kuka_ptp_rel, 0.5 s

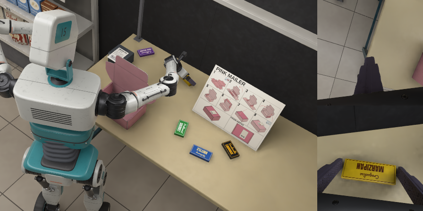R joints 76 45 -99 50 -124 50 -109, 668 -552 20, 43 -44 -79, -71 -70 0, 128. L joints 109 37 -113 107 -80 66 -113, 459 121 142, 9 -14 -99, 1 -99 14, 0. Torso joints 367. Base. Camera -920 -433 1635, 63 1 -77, 15 -98 11

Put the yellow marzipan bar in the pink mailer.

R: PTP_REL {A1 1.29, A2 1.44, A3 0.00, A4 2.80, A5 -0.36, A6 1.60, A7 0.47}
R: GRIP(109.0)
L: PTP_REL {A1 0.94, A2 0.28, A3 0.76, A4 0.16, A5 0.98, A6 1.12, A7 -0.18}
